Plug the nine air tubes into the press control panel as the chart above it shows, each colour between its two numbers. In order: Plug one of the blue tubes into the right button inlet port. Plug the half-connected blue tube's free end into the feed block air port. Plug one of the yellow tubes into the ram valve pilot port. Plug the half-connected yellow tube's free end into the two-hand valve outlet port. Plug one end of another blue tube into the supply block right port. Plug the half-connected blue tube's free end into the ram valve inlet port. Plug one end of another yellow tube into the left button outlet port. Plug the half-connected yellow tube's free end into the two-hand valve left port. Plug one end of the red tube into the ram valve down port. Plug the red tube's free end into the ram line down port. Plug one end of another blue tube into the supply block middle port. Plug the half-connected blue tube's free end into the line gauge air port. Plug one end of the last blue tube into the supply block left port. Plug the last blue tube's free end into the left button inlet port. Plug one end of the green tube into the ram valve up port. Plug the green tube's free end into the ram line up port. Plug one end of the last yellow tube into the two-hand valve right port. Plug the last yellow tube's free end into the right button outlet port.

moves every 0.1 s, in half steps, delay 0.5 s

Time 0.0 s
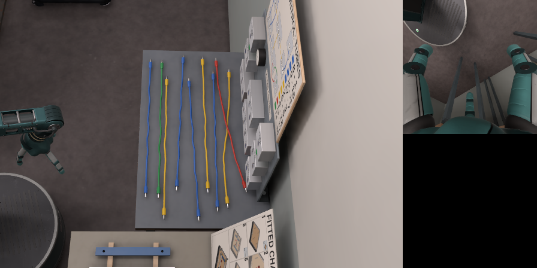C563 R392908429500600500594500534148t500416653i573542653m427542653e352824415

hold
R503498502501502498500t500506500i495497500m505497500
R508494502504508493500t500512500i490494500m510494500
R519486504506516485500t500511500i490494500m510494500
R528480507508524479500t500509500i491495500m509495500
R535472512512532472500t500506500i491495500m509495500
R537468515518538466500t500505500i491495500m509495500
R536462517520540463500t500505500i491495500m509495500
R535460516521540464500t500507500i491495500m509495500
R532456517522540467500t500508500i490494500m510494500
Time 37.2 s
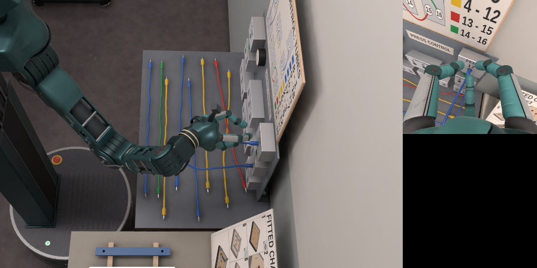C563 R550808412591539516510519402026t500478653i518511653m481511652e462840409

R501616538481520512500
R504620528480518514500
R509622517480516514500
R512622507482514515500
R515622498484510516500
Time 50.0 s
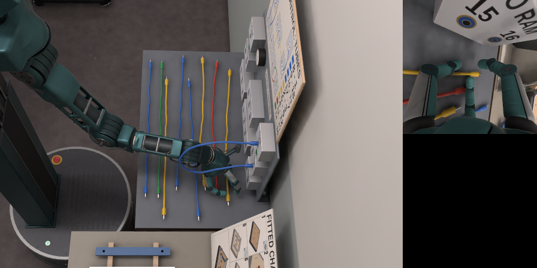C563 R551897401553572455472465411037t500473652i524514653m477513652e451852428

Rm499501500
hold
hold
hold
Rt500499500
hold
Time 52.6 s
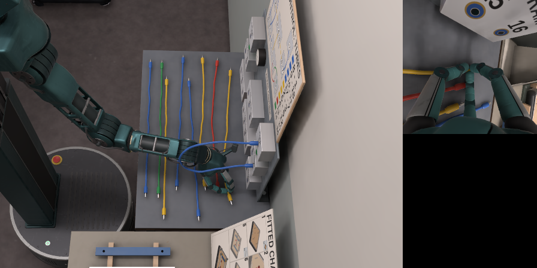C563 R548898402553572455472465411004t500489654i507504653m490506654e449853428

R479486536485494494500t500522487i474485479m526485479
R477484558480488490500t500528482i467481470m533481470
R478480580481478489500t500521488i474485479m526485479
R481472595488468488500t500517491i477487483m523487483
R485462600496462491500
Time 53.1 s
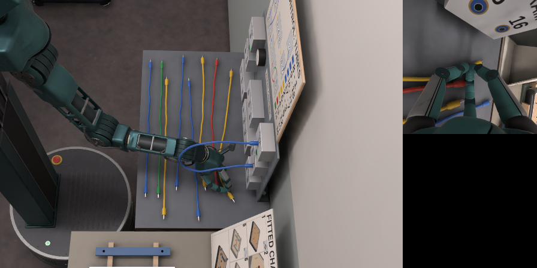C563 R546897403554571454472464411000t500489654i505503655m492505655e447855429

R488456598503456495500t500521488i473485479m527485479
R496458597508452498500t500524485i470483474m530483474
R500464598509452501500t500527482i467481469m533481470
R509472591508456502500t500529479i464479464m536479465
R513482580507462504500t500532476i461478459m539478460
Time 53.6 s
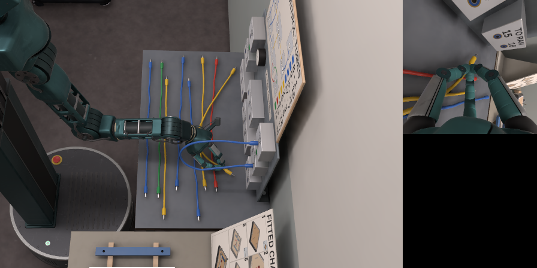C563 R541891423569559458486454412000t500492653i504502654m493504654e435860436

R513492557504472505500t500533475i460477457m540477458
R510498534501482503500t500531478i462478461m538478462
R505500515t500525483i467481470m532481471
Rt500520488i474485479m526485479
R500500500502500501500t500517491i477487483m522487484
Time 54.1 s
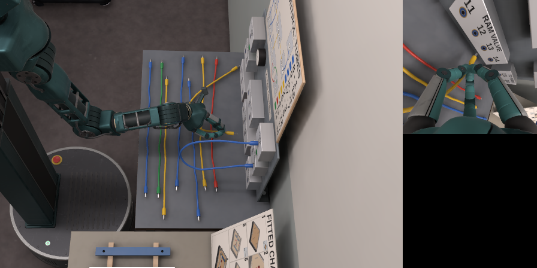C563 R541881449580560493523459412000t500493653i504502654m494504654e435860438

hold
Rt500517490m523487483
hold
hold
R501498498
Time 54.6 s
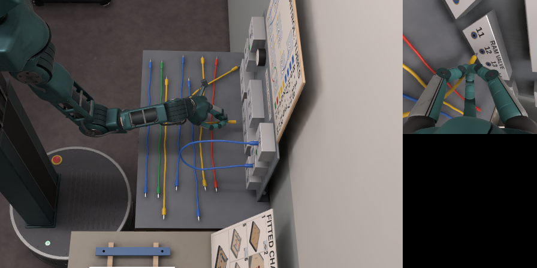C563 R543881456579561502533460414000t500493653i504502654m493504654e440858439

R505494496
R512492495
R517494499
R518500501499502495500
R517504503498504487500
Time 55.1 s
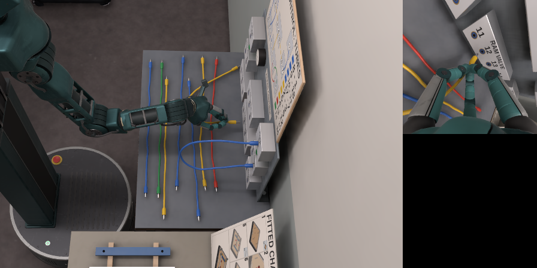C563 R543881456579562502533461414000t500492653i504502654m493504654e440858439

R519508504500504484500
R526504504501502482500
R534500502501502482500t500521488i473485478m527485479
R538500499500502484500t500523485i470482474m530483475
R535502500499500490500t500526483i466480469m533481471
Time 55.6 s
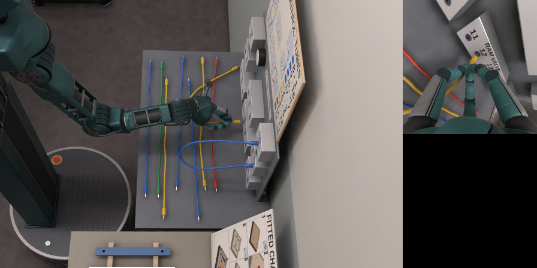C563 R546880456580560501531460414000t500492653i504502654m493504654e443857439

R532500501500500493500t500521487i471483476m528484477
R535500500t500517491i476486482m523487483
R535500500t500513494i481489487m518490488
R519500500t500509496i486492491m513492492
R490502497t500508496i489494493m512493493
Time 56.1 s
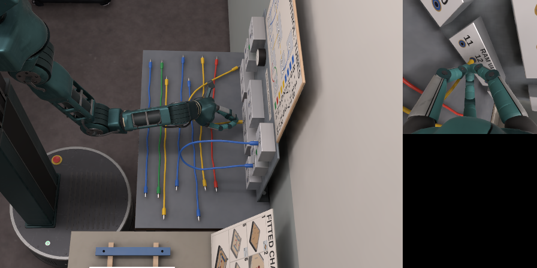C563 R551881456588548500524456413000t500494652i505503654m494504654e441858439

R478502498t500509495i487493492m513493492
R472504497t500510495i486492491m513492492
R475504499i485491490m514492491
R487502499t500511494i483490489m515491490
Rt500512493i482490488m516491489
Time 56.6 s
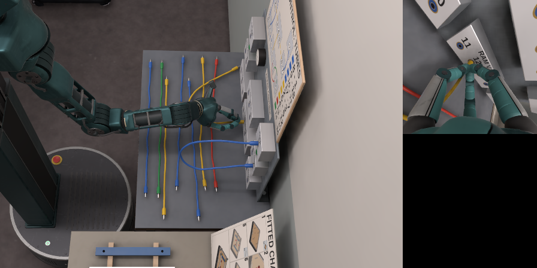C563 R553880456589546500523456413000t500492653i505503654m493504654e441858439

Rt500513493i481489487m517490488
Rt500513493m518490488
R500500500t500510494i484491489m515491490
R503500499t500501497i495497494m504497495
Rt500492499i507504497m494504498
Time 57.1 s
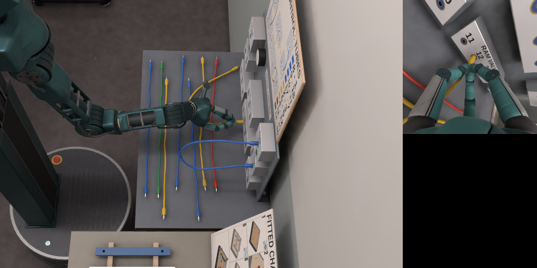C563 R548881456589546500523456413000t500493653i505503654m494504654e437859439

R503500499t500489500i510506498m491505499
R502498501t500489501i509505500
R498494499t500494501
R492486502500498500500t500499501
R482480508499496502500t500501500
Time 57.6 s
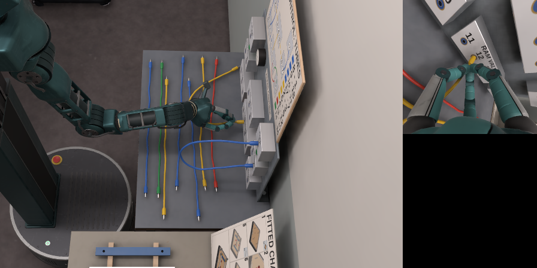C563 R549881456589546500523456413000t500492652i506503653m493504653e437859439

R476474525498490503500
R473472545499484506500
R477478570498476508500
R484488593497472510500
R494502608496470511500
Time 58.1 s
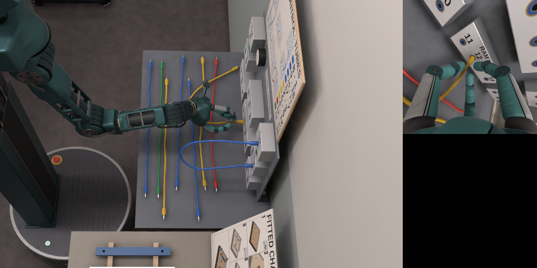C563 R548879456589547501524456413019t500481653i515509652m485509652e437859439

R503510613497470512500
R510518613498470511500
R515526609497472510500
R519534602497472510500
R519540593499474509500
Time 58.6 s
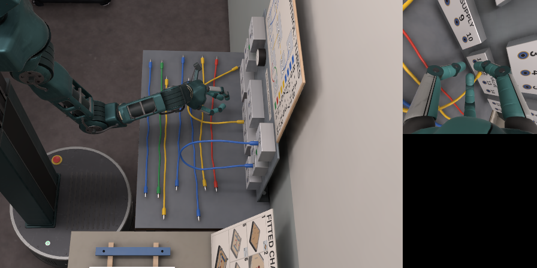C563 R542874475583553516543456421019t500482652i515509652m485509652e439858442

R520542577500478507500
R517542557499482506500
R514534536499486506500
R509522517
R506512506500496500500
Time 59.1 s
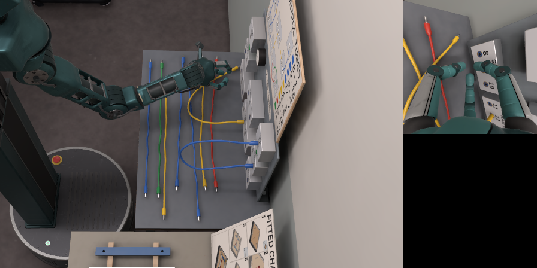C563 R545881505571561535566459437019t500482652i515509652m485509652e453851452

R502504501500498500500
hold
hold
hold
hold
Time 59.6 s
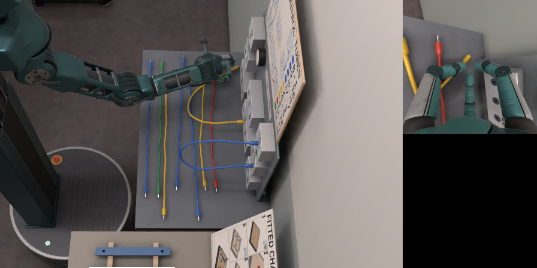C563 R549890517563564543575462447019t500482652i515509652m485509652e464841459

R507510504500504500500
R513520510500508500500
R514526511500508500500
R513528510500506500500
R508524507
R503516502
R502508501
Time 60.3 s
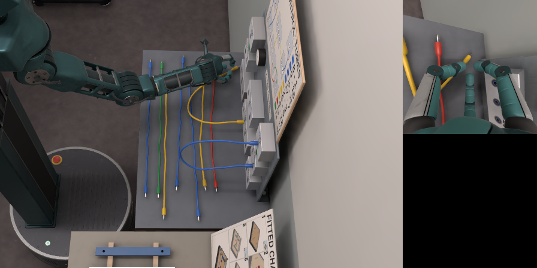C563 R549891517564564543575462446019t500482652i515509652m485509652e465841459

hold
hold
hold
Rt500499501
Rt500504500i496498500m504498500
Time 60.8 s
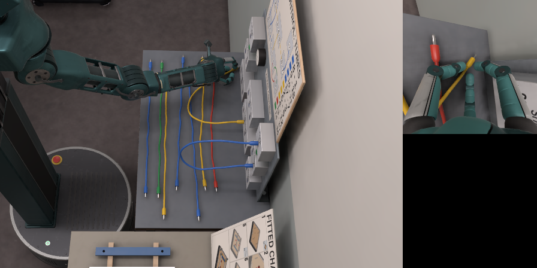C563 R552898519565564540572462442019t500482652i515509652m485509652e468836462

R498504499
Rt500504500i496498500m504498500
R498504499t500504501i496498500m504498500
R499504497i496498500m504498500
R499504497t500504500i496498500m504498500
R499506497t500505500i496497500m505497500
Rt500504500i496497500m506497499
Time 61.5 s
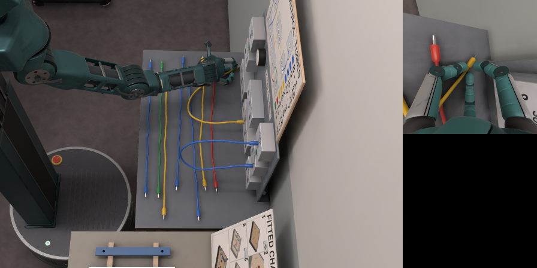C563 R552898519565564540572462442013t500486652i513508652m487507652e468836462

R498504499t500501499i495497500m503499499
R497504498i495497499
R488500497i494497499
R478492498t500516492i485491489m519489488
R469482498500502500500t500528484i472484474m533481474
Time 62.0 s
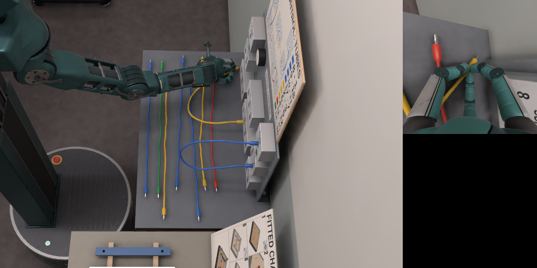C563 R551898519566564540572462442003t500490654i507504653m490506654e468837461

R461472491500504500500t500531480i468482468m536479468
R454458480503508499500t500527483i472484473m532481473
R451446464504512500500t500529480i470483470m534480469
R452436444504514500500i469482469m535480468
R459426424507518500500t500530479i469482468m536479467
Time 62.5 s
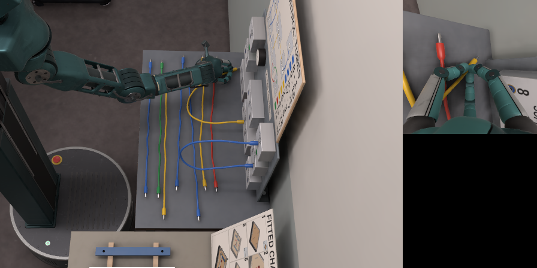C563 R549898518565564540572462442000t500490653i504502653m491505654e464840460

R469422412507520500500t500531478i468482467m536479466
R480424400506520501500i468481466m537479465
R492426393508522502500t500532477i467481465m538478464
R501430389509524501500t500533476i466481464m538478462
R513432389507524500500i466480462m539478461
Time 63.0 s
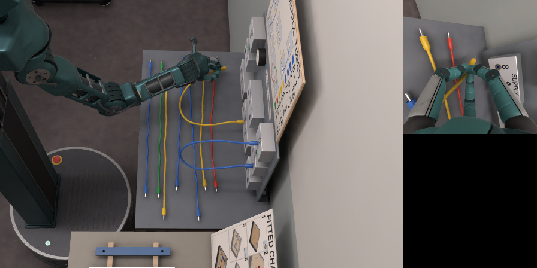C563 R537885510568564536567464436000t500491653i502501652m492505653e449852454

R523438390507524500500t500533475
R534446397509524501500
R541458411506522501500
R539472435504518500500t500531478i467481466m537479465
R531484460504514500500t500526483i473484475m532482473
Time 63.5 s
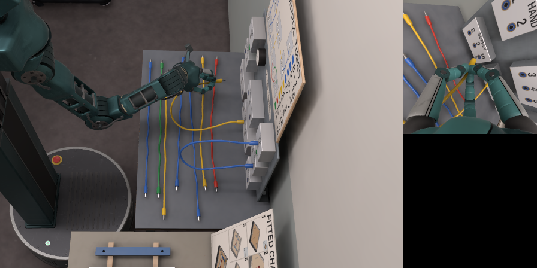C563 R532865483574562526553469421000t500491653i502501652m492505653e442857444

R519492479t500521488i479488483m525485481
R509496493t500518490i483490486m522487485
hold
R500502500500502500500
R500500500
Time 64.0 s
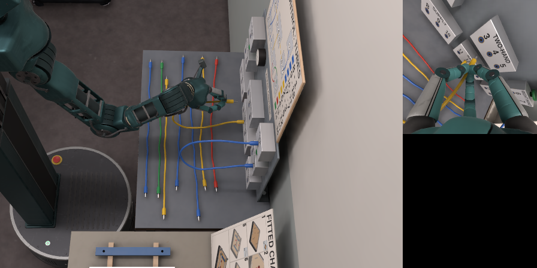C563 R541852457578561515536476410000t500491653i502501652m492505653e451853435

hold
hold
hold
hold
R504496500
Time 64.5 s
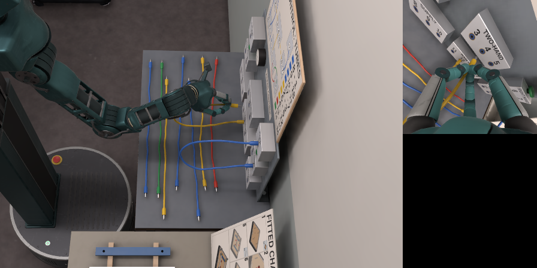C563 R543851455578561513534476409000t500491653i503502652m492505653e452853435

R511494502
R518492501
R522490502
R520494502499500497500
R515502502500500493500
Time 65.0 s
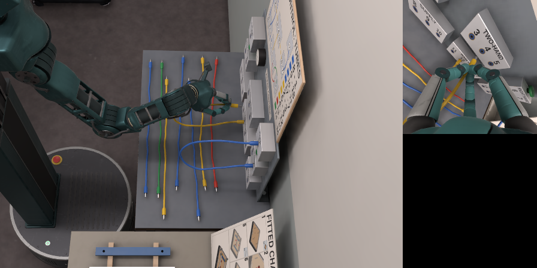C563 R543851455578561513533476409000t500491653i503502652m492505653e452853435

R512508500500498484500
R510514499502498478500
R513512498501500479500
R520506498500502484500t500519489i481489485m524486483
R530502501500502488500t500523487i477487481m528484479
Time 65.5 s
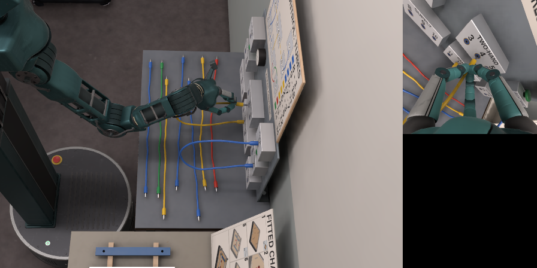C563 R548849456579560513533476409000t500491653i503502652m492505653e455851435

R534502502t500526483i474485476m531482474
R535500500t500528481i471483473m534480470
R532500501501500498500t500531478i469482469m537479465
R531498500t500534475i467481464m539477460
R528498500i467481465
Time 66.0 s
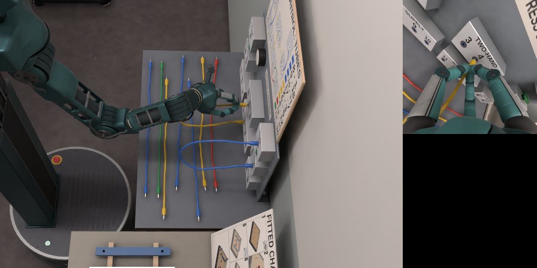C563 R551851455587547513529472409000t500491653i502501651m492505653e450854436

R516500500
R504502500m539477461
R496502500
R489500498
R491500499
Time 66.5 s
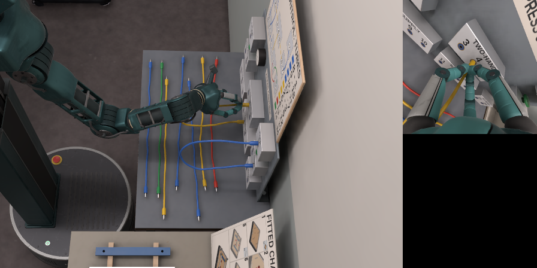C563 R552851456587546514530472409000t500491653i501501650m492505653e451853435

R496500500t500532477i468482468m537478464
Ri468481467m538478463
Rt500533475i467481464m539477460
Ri467481465m539478461
R498500499t500523484i477487478m529483474
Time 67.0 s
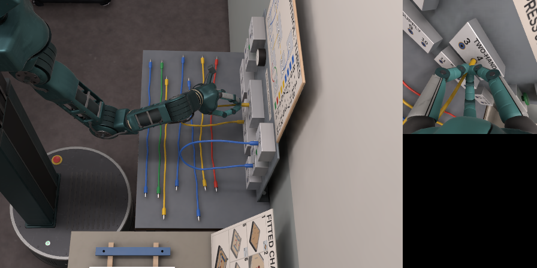C563 R551851455588545513529471409000t500491653i502501650m492505653e449854435

R500500500t500503495i499499495m508496492
R500500500t500488500i516509502m490506499
R500498500t500486500i519511503m488507500
R496496500t500486501i518510504m487507501
R494490499t500494500i508504501m493504501
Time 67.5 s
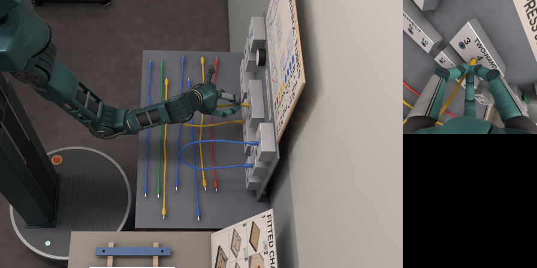C563 R551851455588545513529471409000t500491653i502501650m492505653e449854435

R489478498t500499500m498501500
R485464502499498502500t500502500m501499500
R479448516496492502500
R471442529495486504500
R463458546491480507500
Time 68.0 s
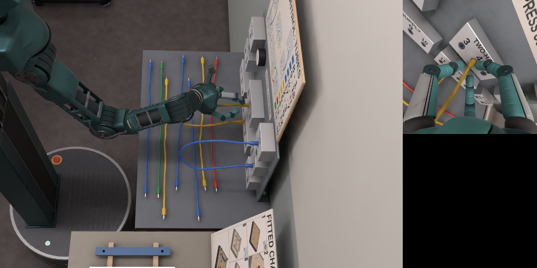C563 R551851455588545513529471409030t500476652i520511652m480512652e449854435

R457486561487472506500
R452526565486466503500
R450560565485464502500
R448584560485464502500
R449592554487464502500
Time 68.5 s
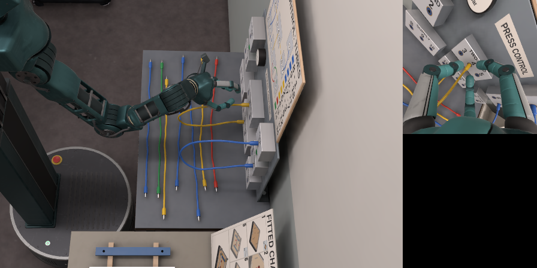C563 R545839460586548519536469412029t500477652i520512652m480512652e453852436

R450596549488462505500
R452598546490462506500
R451600543491462507500
R452598541493462508500
R456590534495464509500
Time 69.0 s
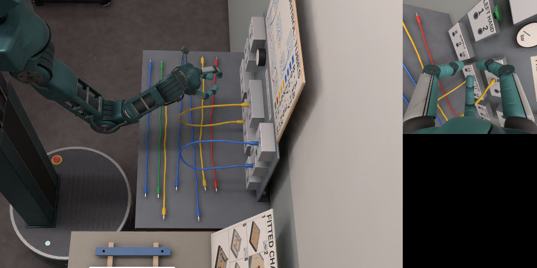C563 R531852477576554537562460433029t500477652i520512652m480511652e449854440

R465576528495468509500
R476554521496478507500
R487534511498486503500
R494516506
R499504502
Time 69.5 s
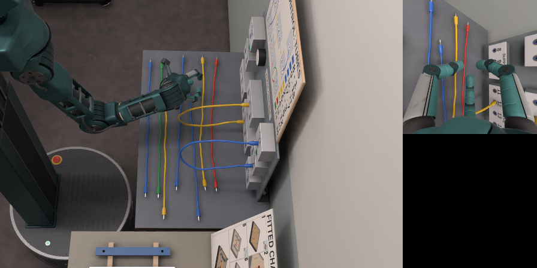C563 R516881491554562558584460465029t500477652i520512652m480511652e438859442

hold
hold
R503506507
R505512515
R508520521
